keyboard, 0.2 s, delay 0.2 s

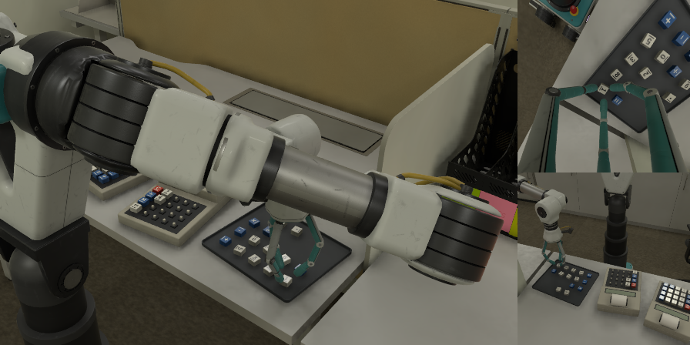R 63 784 855, 0 100 1, 54 -1 84, 29, tips 0 -21 200, 18 10 200, -18 10 199. Camera 821, 1 55 84, 100 -1 0

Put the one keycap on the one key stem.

> f4 s1
